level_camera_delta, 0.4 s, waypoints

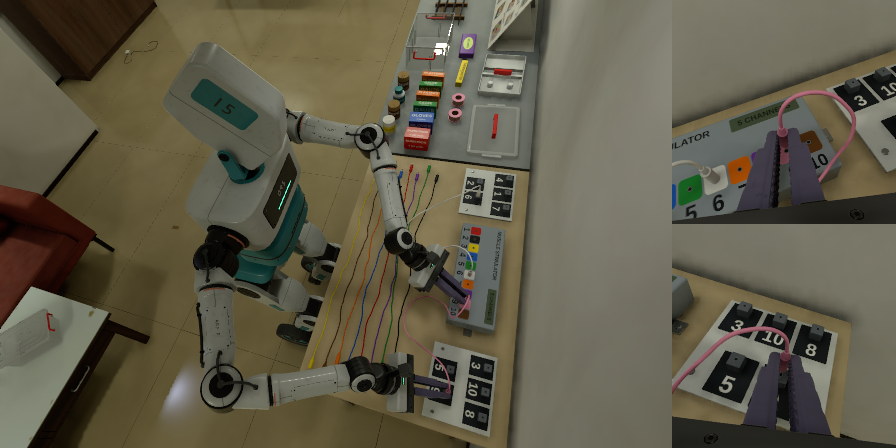R 99 1058 113, 76 64 -8, -10 -1 -100, 11. L 185 1037 350, 65 64 -41, -54 0 -84, 11. Base. Camera 1129, -15 85 51, 99 17 0

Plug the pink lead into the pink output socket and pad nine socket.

R500514500500500499489 L500513500500500500489 B500500500
